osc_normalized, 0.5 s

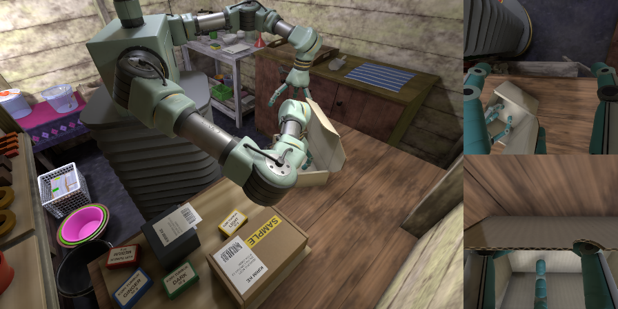R 473 -214 838, 13 -2 -99, 56 82 6, 49, tips 0 -34 145, 25 14 145, -30 17 147. L 535 34 952, -14 -4 -99, 49 86 -11, 142, tips 0 91 142, 78 -45 142, -78 -45 142. Base. Camera 203 -729 1435, 6 73 -68, 99 -15 -6

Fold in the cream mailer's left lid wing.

[0.000, 0.003, 0.001, 0.000, 0.000, 0.000, 0.24, 0.000, 0.000, 0.000, 0.000, 0.000, 0.000, 0.000, 0.000, 0.000, -0.159, -0.293, 0.031, 0.000, 0.000, 0.000, -1.00, 0.000, 0.000, 0.000, 0.000, 0.000, 0.000, 0.000, 0.000, 0.000, 0.000, 0.000, 0.000]
